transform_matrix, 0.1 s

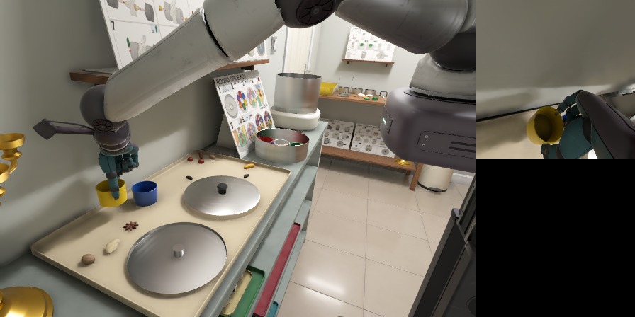R 677 240 82, 0 0 -100, 71 -70 0, 34, tips 15 13 124, 15 81 125, 6 44 68, -10 41 61, -21 40 55. Base. Camera 199 620 400, 38 -84 -40, -90 -43 4
matrix: 0.702 0.712 -0.001 0.677 0.712 -0.702 0.001 0.240 0.001 -0.001 -1.000 0.082; gripper: 0.034; thumb: 0.015 0.013 0.124; index: 0.015 0.081 0.125; middle: 0.006 0.044 0.068; ring: -0.010 0.041 0.061; little: -0.021 0.040 0.055
base: 0.000 0.000 0.000

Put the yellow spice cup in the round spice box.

matrix: 0.690 0.724 -0.001 0.650 0.724 -0.690 0.000 0.192 -0.001 -0.001 -1.000 0.104; gripper: 0.019; thumb: 0.016 0.027 0.122; index: 0.016 0.065 0.123; middle: 0.006 0.044 0.066; ring: -0.010 0.041 0.058; little: -0.021 0.040 0.053
